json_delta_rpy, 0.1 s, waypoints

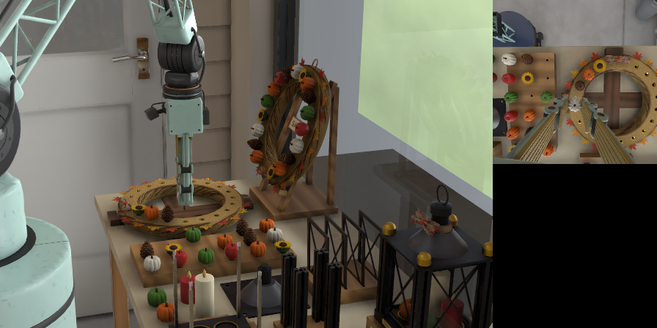R 653 -475 116, -1 0 -100, 99 -15 -1, 34. Base. Camera -1123 -53 858, 89 -29 -35, -31 -95 1

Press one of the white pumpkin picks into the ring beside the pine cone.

{"arm": {"position": {"x": -0.2, "y": 0.0, "z": -0.2}, "rotation": {"roll": 0.3, "pitch": -0.1, "yaw": -0.9}, "grip": 0.00}, "base": {"forward": -0.2, "left": 0.0, "turn_left": 0.0}}
